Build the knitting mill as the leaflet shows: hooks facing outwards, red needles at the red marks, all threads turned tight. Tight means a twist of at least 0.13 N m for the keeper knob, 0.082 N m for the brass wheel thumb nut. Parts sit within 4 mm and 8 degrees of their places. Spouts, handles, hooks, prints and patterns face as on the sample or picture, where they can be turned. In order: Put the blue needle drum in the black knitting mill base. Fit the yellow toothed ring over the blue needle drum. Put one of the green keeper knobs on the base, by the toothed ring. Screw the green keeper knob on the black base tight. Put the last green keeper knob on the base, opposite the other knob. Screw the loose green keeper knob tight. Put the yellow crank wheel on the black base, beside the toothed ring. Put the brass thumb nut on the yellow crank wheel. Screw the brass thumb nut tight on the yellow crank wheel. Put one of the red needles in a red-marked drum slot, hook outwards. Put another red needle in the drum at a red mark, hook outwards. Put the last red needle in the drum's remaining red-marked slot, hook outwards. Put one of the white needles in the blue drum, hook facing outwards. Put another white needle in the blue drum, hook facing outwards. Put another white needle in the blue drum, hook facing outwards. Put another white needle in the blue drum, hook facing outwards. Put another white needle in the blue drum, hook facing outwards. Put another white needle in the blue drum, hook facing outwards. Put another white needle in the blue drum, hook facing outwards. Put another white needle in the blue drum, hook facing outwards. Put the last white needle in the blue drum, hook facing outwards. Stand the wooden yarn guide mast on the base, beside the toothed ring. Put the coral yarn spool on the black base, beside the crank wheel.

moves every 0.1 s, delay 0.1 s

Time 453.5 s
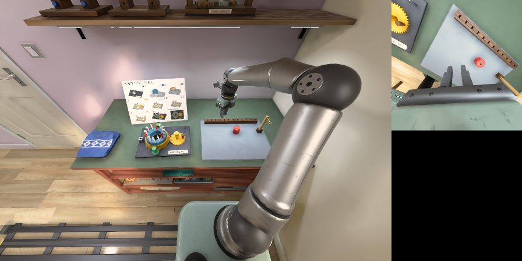C550 R541629390500600500577500564020e563537310 E500550

R559496507499517500504e520506497
R560496507500517499500e518507499
R559496508500518499508
R559496507500518500500
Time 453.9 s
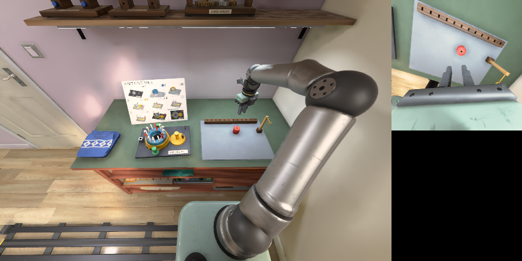C550 R567628393500600500591500542028e571539308 E500550

R560496507500517500500
R560495507500517500500
R559497507500517499500
R553506507500516499500
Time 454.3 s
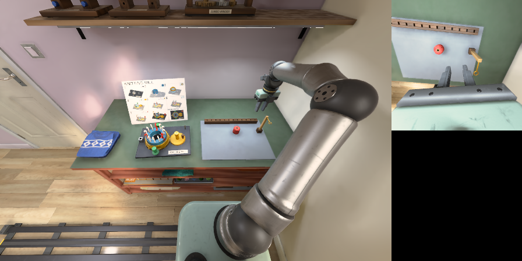C550 R593626396499600500599501516028e578544310 E500550

R543515506500513500500
R526521504500508500500e514517507
R510521501e509510503
R501513500
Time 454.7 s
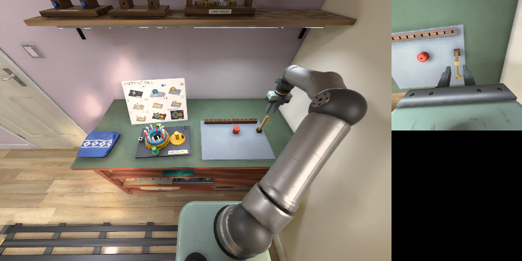C550 R609632399499600499600501500028e585553314 E500550

R500504500
hold
hold
R499506500
R499513500500499500500
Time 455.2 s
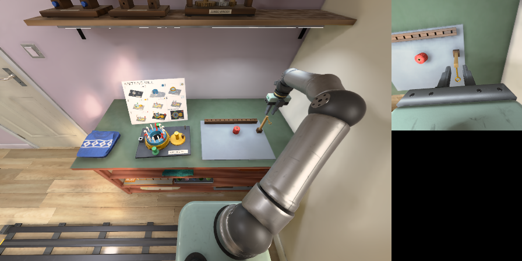C550 R609635399500600500600500500028e586554314 E500550

R499518500
R499520500500499500500
R499518500
R500514500
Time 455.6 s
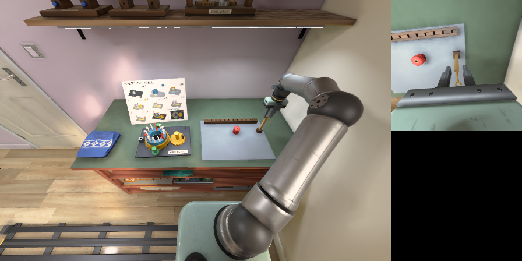C550 R609642399500600499600500501028e587556315 E500550

R500508499
hold
hold
R500500500500500500480
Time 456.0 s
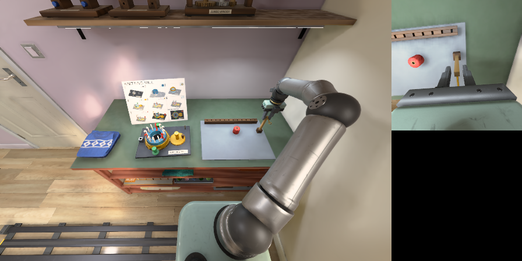C550 R609646398500600500600500501028e587557316 E500550

hold
hold
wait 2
R501500500500500500497
R501500500500500500497
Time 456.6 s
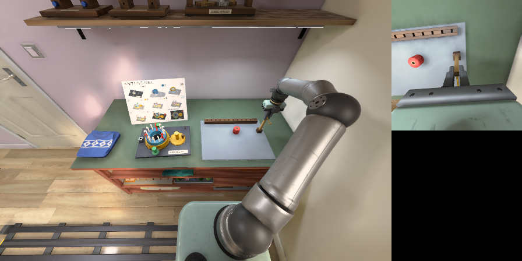C550 R609646398500600500600500501011e587557316 E500550

R500500500500500500497
R500500500500500500497
R500498500500500500497
R500489500500500500497
R500476500500500500497
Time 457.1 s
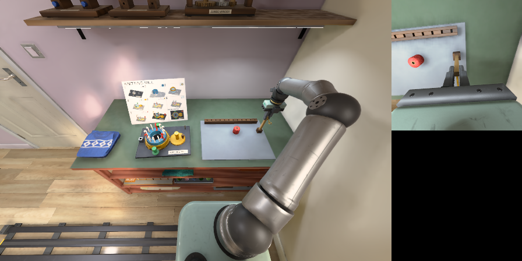C550 R609645398500600500600500501011e587557316 E500550

R499460500500500500497
R497448500500499500497
R486445499500497500497e488482490
R474449498500494500497e486480489
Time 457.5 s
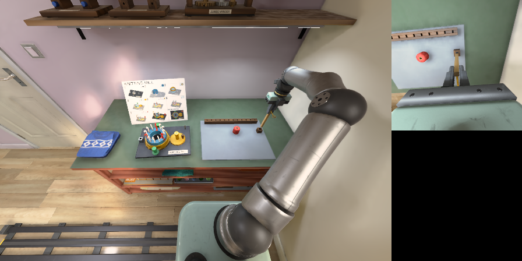C550 R608629398500600500600500502011e584552313 E500550

R460463496500491499497e481478488
R448478494500488500497
R441490494500486500497
R440497493500486500497
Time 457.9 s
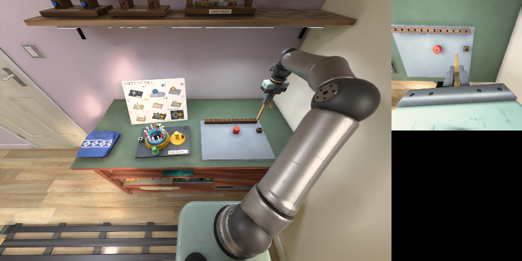C550 R592612397500600500599500515011e576542308 E500550

R439500493500486500497
R439500493500486500497
R440500493499486501497e485492497
R440499494499486501497e486495500
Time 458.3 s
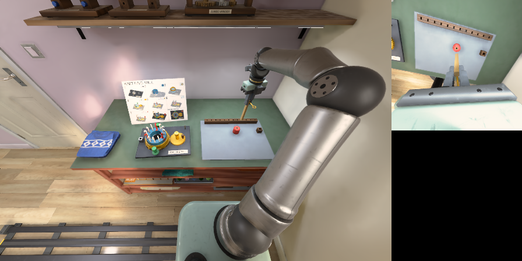C550 R565612393501600500593499536011e566535304 E500550

R440499494500486500497e484495501
R439499493500486500497
R440500493500486500497
R440500494500486501497
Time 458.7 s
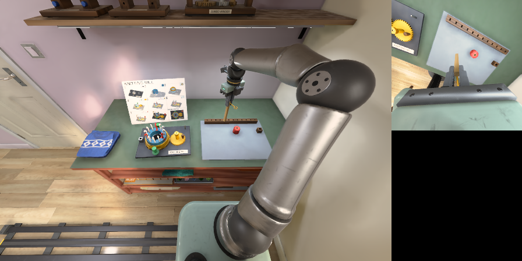C550 R538611390501600500583499555011e560533305 E500550

R440499493500486501497
R440499493500486500497
R440500494500486500497e483506514
R439500494500486500497e483508517
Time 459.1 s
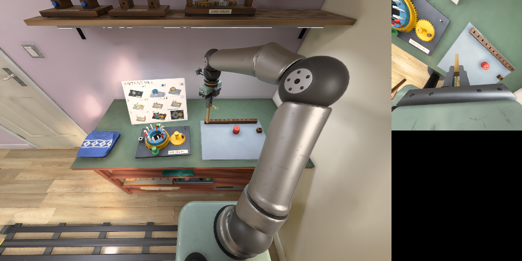C550 R512611387500600500569499572011e551533308 E500550

R440500494500486501497
R439499493500486501497
R440499493500486500497
R440500494500486500497
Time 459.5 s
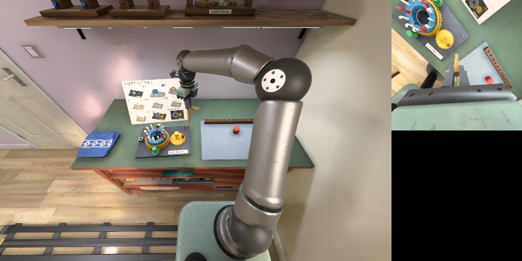C550 R485611384500600500552500585011e542536316 E500550

R440500494500486500497
R440500494500486501497e467518518
R440500493501486501497e464521517
R440500493501486500497
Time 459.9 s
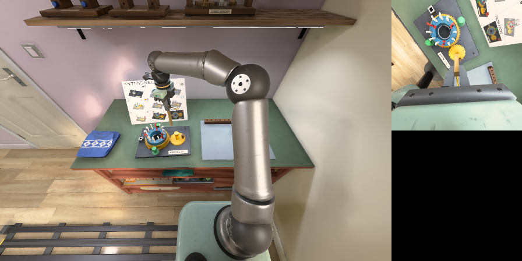C550 R458611381500600500533500595011e527543324 E500550

R439499493500486500497
R440500493500486500497
R442503494500486501497
R444508494501487501497
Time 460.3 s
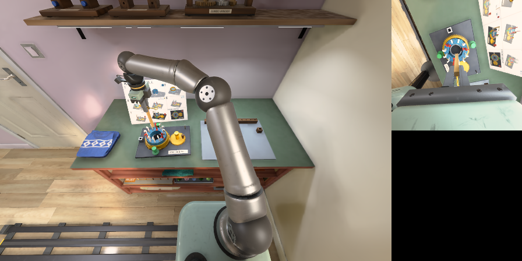C550 R431610378500600500512500599011e507554328 E500550

R454520495501490500497
R466531496500492500497
R481536499500495501497
R491537500500498501497
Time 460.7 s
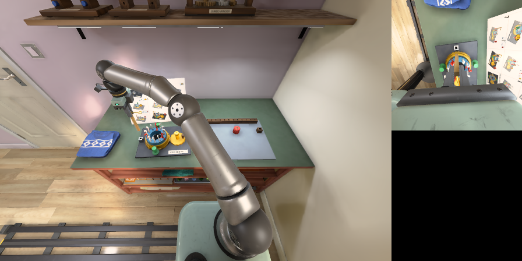C550 R411619376500600500495500600011e488568328 E500550

R497532500500500500497e503510508
R499525500500500500497e504507507
R501513500501500500497e503503504
R501504499500500500497e502501501
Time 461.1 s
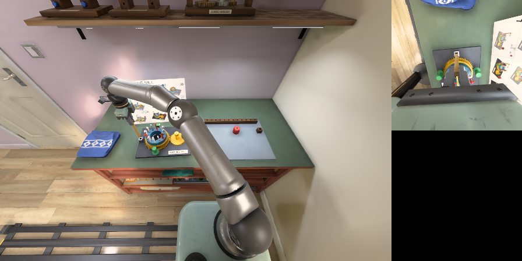C550 R409633375500600500493500600011e487573330 E500550

R500500500500500500497
R500500500500500500497
R499500499500500500497
R500502500500500500497
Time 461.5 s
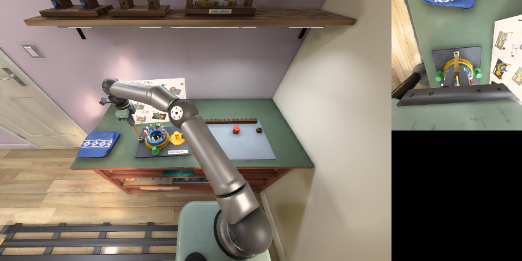C550 R409634375500600500493500600011e488573331 E500550

R500505500500500500497
R500507500500500500497
R500506500500500500497
R500503500500500500497
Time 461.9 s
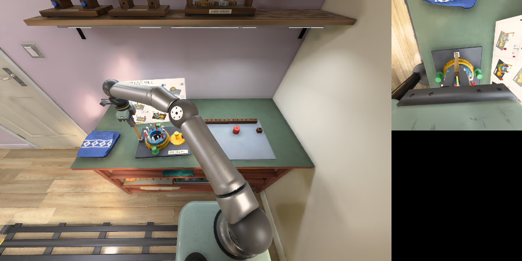C550 R409636375500600500493500600011e488573331 E500550

hold
R500500500500500500497
R500500500500500500497
R500502500500500500497
R500508500500500500497
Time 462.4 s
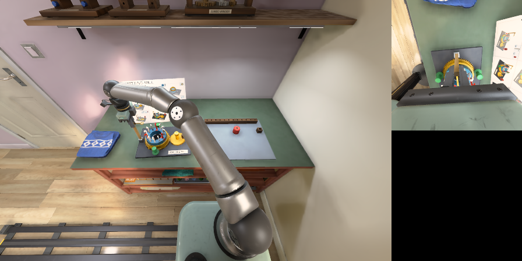C550 R409637375500600500493500600011e488573331 E500550

R500516500500500500497
R500519501500500500497
R500519501500500500497
R500513500500500500497
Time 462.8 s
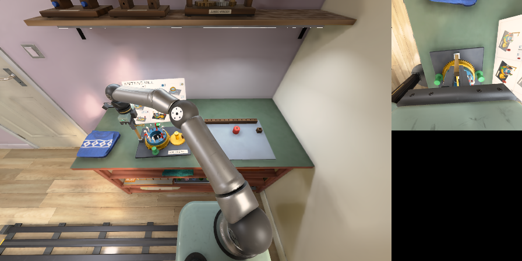C550 R409642375500600500493500600011e488575332 E500550

R500507500500500500497
R500504501500500500497
R500504501500500500497
R500500500
R500500500500500500497
R500500500500500500497
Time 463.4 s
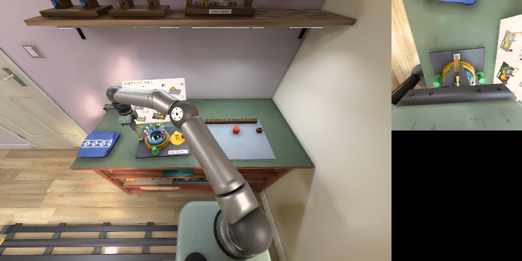C550 R409643375500600500493500600011e488575332 E500550

R500500500500500500497
R500500500500500500511
hold
hold
hold
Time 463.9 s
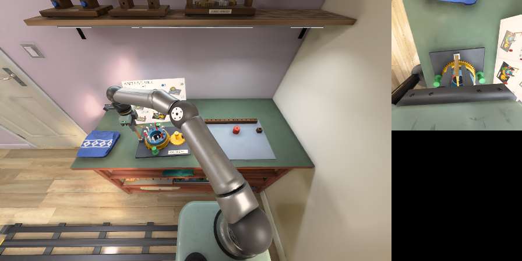C550 R409643375500600500493500600022e488575332 E500550

hold
R500492500
R501482501
R509469502
R521460503500500500505
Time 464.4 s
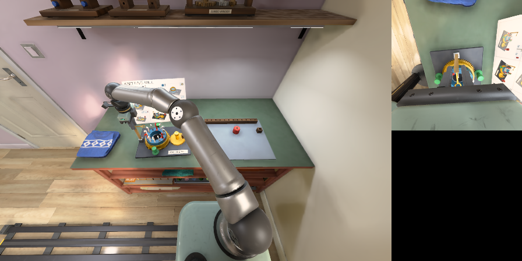C550 R409638375500600500493500600022e488574332 E500550

R538471505
R553491506
R560504508499501500500e556474506
R561507508500501500506e554479504
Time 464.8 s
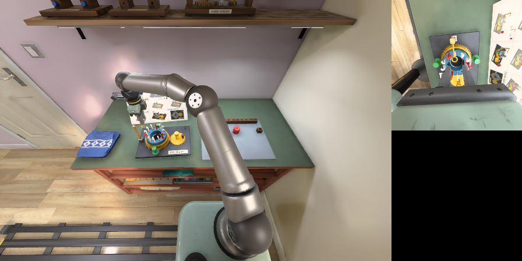C550 R428629378500600501493499600027e502561332 E500550

R560508508
R561507508
R561507508499501500500
R561508508499501500506
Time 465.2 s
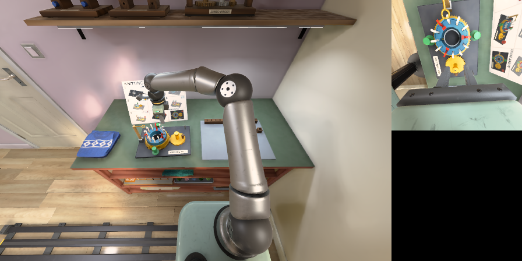C550 R455632382500600501494499600033e525552332 E500550

R560508508e540491492
R560507508e539493491
R561507508500501499500e537494490
R560508507500501499506
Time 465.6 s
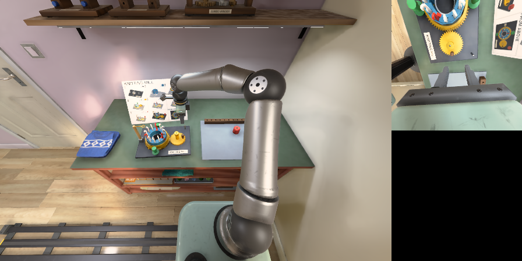C550 R482635385499600500495500600039e543547328 E500550

R560508508
R561508508499501500500
R560508508
R560508508500501500506
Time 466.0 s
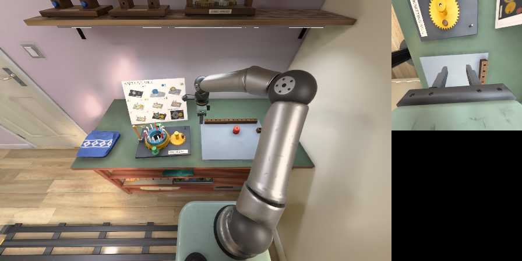C550 R508639389500600500497500600045e557546323 E500550

R561507508e531504490
R561507508e531507491
R560508508
R560508508500501500508
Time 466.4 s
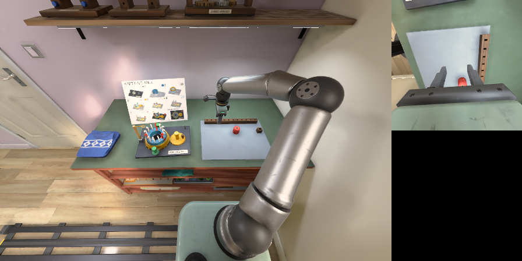C550 R535642392499600500497500600051e571547318 E500550

R560509508
R559511508
R548520506e522517500
R535530505e518520505
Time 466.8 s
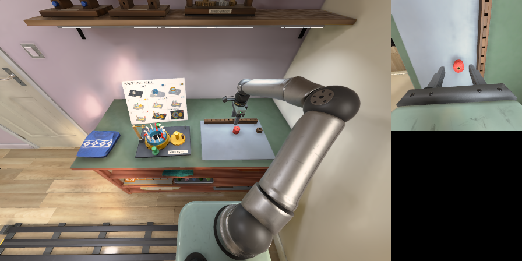C550 R561647396499600500498500600059e582552316 E500550

R519532503e511517508
R507527501e505513507
R501516500e502507505
R500505500e500502502
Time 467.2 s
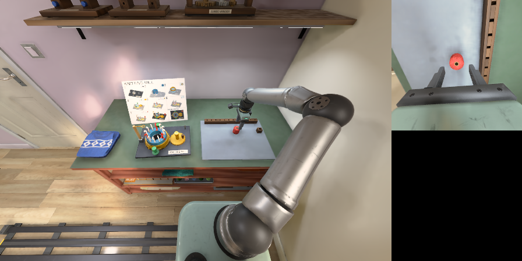C550 R568659397499600500498500600059e587559318 E500550

hold
hold
R499507500
R498515500
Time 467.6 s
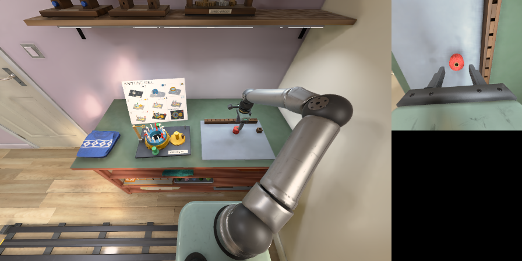C550 R568660397499600500498500600059e587560319 E500550

R499520500
R499521500
R499519500
R500516500
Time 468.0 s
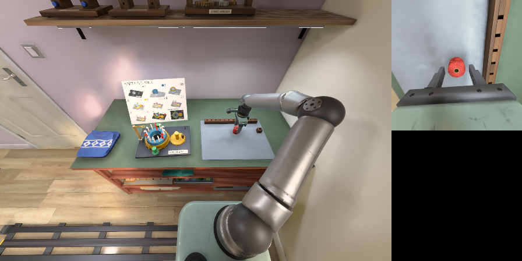C550 R568669397499600500498500600059e588563321 E500550

R500508500
R500502500
hold
R500500500500501499481
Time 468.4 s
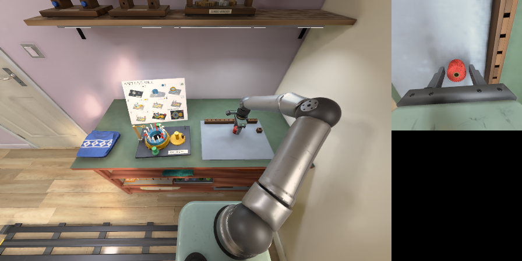C550 R568672397499600500498500600059e588565323 E500550

R500500500
R500500500500500500500
hold
hold
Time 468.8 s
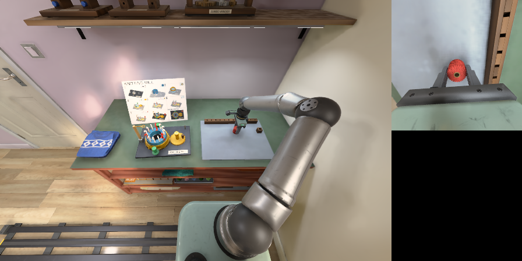C550 R568672397500600500499500600042e587565323 E500550

hold
R499490500
R497479500e500491493
R489467500
R478462501
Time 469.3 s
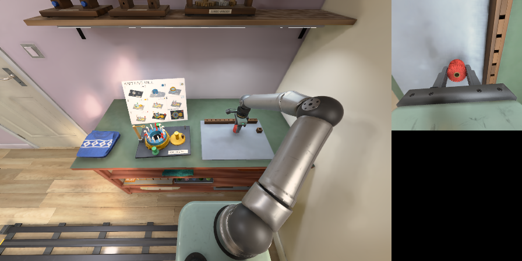C550 R567667397500600500499500600042e587563321 E500550

R462468503
R451481504
R445490504
R444493504e476499514
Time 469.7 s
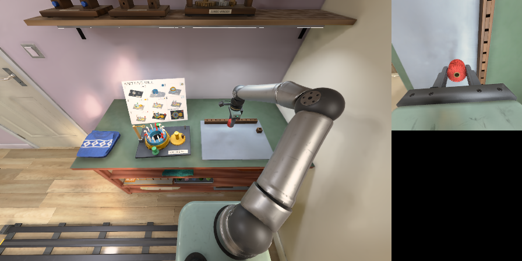C550 R552655398500600500499500600042e579556321 E500550

R444495504
R444496504
R443496503
R444496503
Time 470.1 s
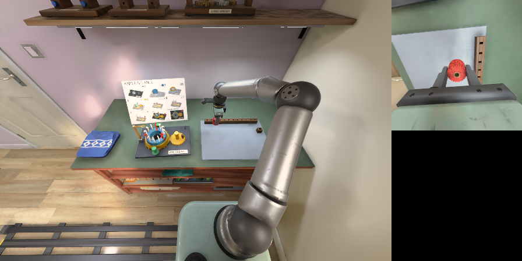C550 R527652399500600500499500600042e567555328 E500550

R444495504e471507516
R444495504
R444495504
R445497504
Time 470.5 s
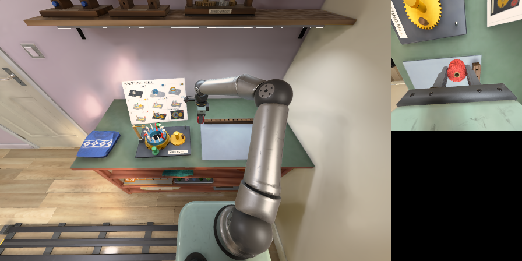C550 R502650401500600500499500600042e554558334 E500550

R451506503
R461517502
R477521502
R492519501
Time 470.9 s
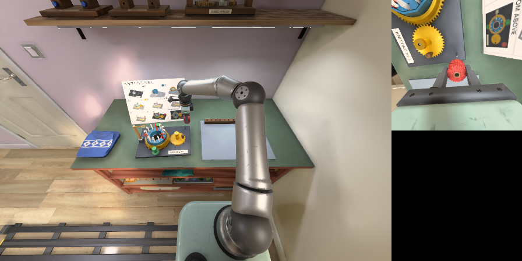C550 R481653402500600500499500600042e539563340 E500550

R499511500
hold
hold
hold
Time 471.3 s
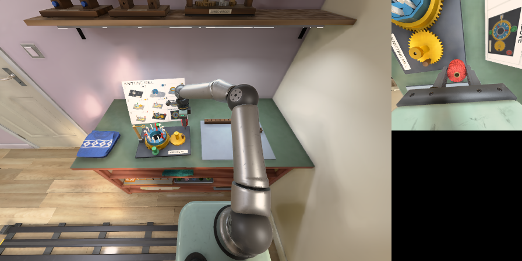C550 R479658402500600500499500600042e537566342 E500550

R500504501
R500509501
R500516500e501510505
R499521500
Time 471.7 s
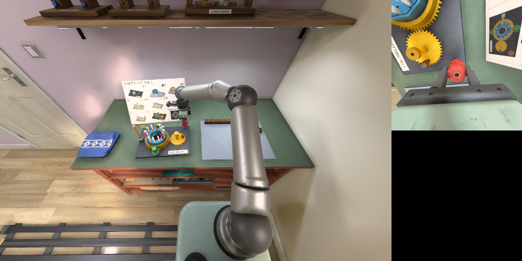C550 R479661403500600500499500600042e537567342 E500550

R500523500
R500520500
R500512500
hold
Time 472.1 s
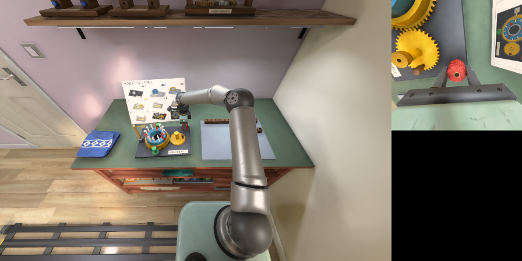C550 R479670402500600500499500600042e537572345 E500550

hold
R500500500500500500511
hold
hold
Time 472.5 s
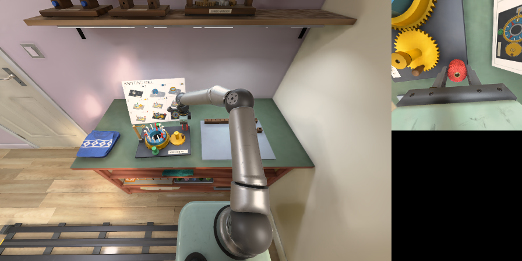C550 R478670402500600500499500600052e536572345 E500550

hold
R500498499
R500490500
R500480500
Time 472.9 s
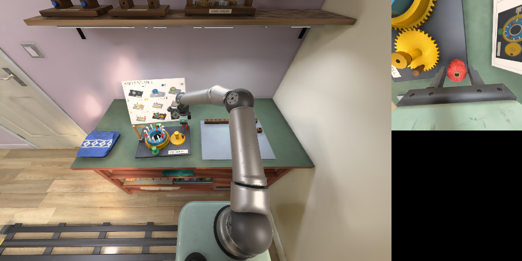C550 R479669402500600500499500600053e537572345 E500550

R500467499
R500457500
R500452500
R500451499e504482489
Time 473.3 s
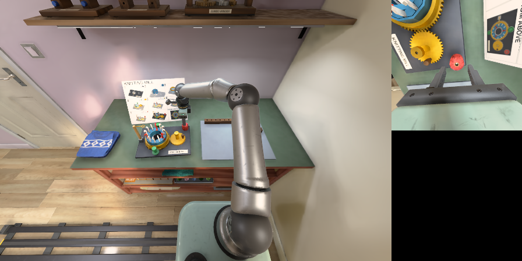C550 R479653402500600500499500600053e537565341 E500550

R502451495
R505452490
R506456482
R510461475
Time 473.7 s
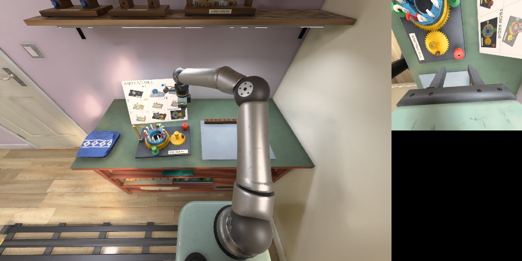C550 R480632399500600500499500600053e539556335 E500550

R513468468
R514475465
R511484471e514480476
R508492480
